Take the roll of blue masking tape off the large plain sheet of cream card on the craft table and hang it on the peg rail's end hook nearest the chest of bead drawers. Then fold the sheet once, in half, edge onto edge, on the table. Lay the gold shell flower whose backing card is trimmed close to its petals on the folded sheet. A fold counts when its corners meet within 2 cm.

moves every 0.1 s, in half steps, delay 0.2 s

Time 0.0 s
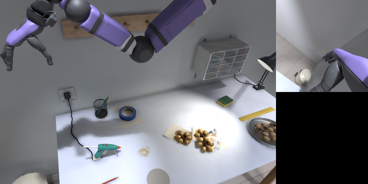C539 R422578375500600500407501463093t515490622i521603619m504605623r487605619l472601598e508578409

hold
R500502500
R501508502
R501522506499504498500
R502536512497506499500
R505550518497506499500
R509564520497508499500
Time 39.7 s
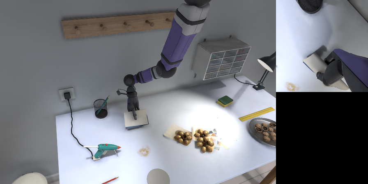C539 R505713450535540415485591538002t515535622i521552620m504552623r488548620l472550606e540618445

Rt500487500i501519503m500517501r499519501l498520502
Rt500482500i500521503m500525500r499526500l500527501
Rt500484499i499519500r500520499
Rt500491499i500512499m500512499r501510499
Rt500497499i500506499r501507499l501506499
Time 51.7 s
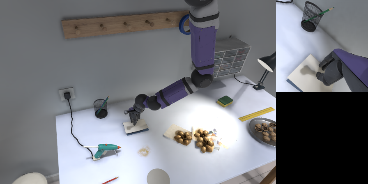C539 R503718448508598480464521591016t515534622i521566623m504564624r487562619l472562608e579618428

R461514488m500496499
R482530491m500496499
R497532492i500499500
R500522491
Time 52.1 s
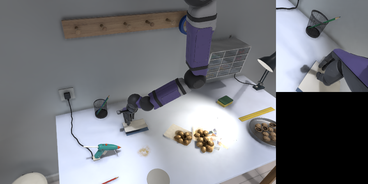C539 R495719445508598480464522591012t515534622i521561622m504561623r487562619l472562608e570620428

R503516493
R506516492
Ri501504501m500504502
Ri501506501m500505502
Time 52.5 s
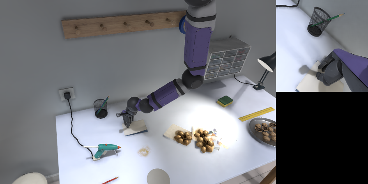C539 R494721444508598481464521591008t515534622i521557622m504557622r487560619l472562608e569620428

hold
Ri501507502m500506503r500502501
Ri501508502m500507503
R506508496i501509502
R506500496498498499500i501510502m500508504r500502501
R505482498500498500500r500502501
R505460503504498502500i500507501m499506503r500500501
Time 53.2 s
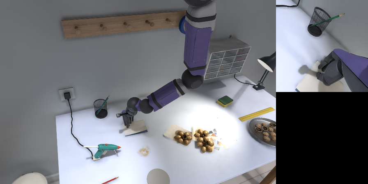C539 R494721444508598481464521591009t515534622i521558622m504558622r488561619l472562608e569620428

R506436501511496505500i499500500m499503501r500499500
R508426497516496508500i499495499m500497498
R506442496513496506500m500495498
R504466497510496502500i500496499
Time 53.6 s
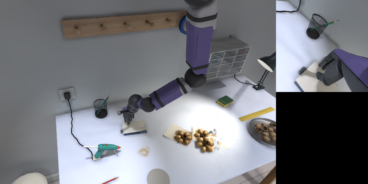C539 R495712444507599485461516591017t515535622i521566623m504566625r487562620l472562608e573620431

R503484499m500498499
hold
hold
hold
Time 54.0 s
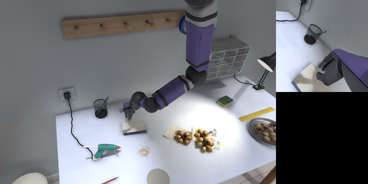C539 R496704444504600493459508591012t515534622i521561622m504561623r488561620l472562608e574619435

hold
Rt500496501i500507501m500498499r500499499
Rt499482503i498521502m501490493r501491495l500499500
Rt499467502i496534499m502481480r502479482l505484493
Rt500462499i495534496m502480473r503474469l509473478
Rt500472497i496523495m502486475r502483470l509474467
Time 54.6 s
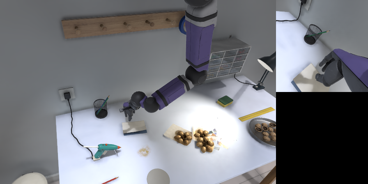C539 R496703444504600493459508591025t515524625i520574624m504554619r488555617l473562608e574619435

Rt501485497m501494485r501493478l505486473
Rt500494498m500498493r501498489
Rm500499495r500499495
Rt500503499i500496501r500498496l501500495
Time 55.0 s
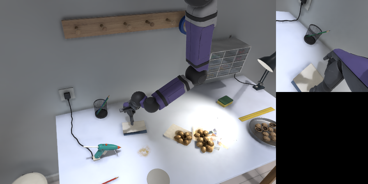C539 R496703444504600493459508591063t515492623i515603619m506537591r491533583l481533577e574619435

R501500498500498500500t500512500i500489503
R500500496499494502500t500512500i500491503m500500499r500499498
R501500489501484503500t500511498i500492502
R501500483503474504500t500511491i499493497
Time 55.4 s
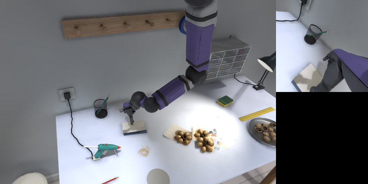C539 R496703444504600493458508590054t515497622i515596621m506536587r491532579l481532571e574619435

R502498477503468504500t500511487i500487486
R503498475503466504500t501511487i501488483
R501498474503464504500t502511491i502491487
R501500474503464504500t501505496i501497494
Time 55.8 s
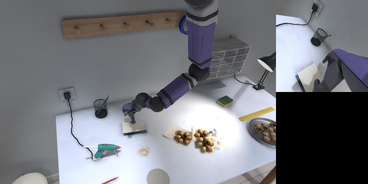C539 R496703440503600495441505580032t515512612i515583615m506536587r491532578l481532571e578617439

R503500475503464504500t500504497i500497498
R503498475503464504500t500500499i500499499
R502498477501468503500t500503499i501495499m500500499r500499498l501500499
R503500479501472503500t500501499i500498500m500501500r500500499l501500500
